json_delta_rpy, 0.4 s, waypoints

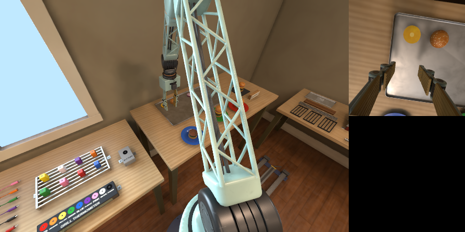R 742 -289 79, -2 0 -100, 0 -100 0, 67. Camera 47 163 765, 59 -41 -69, -57 -82 0

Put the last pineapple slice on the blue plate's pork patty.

{"arm": {"position": {"x": 96.3, "y": -3.4, "z": -10.4}, "rotation": {"roll": -0.2, "pitch": -1.3, "yaw": 0.0}}}
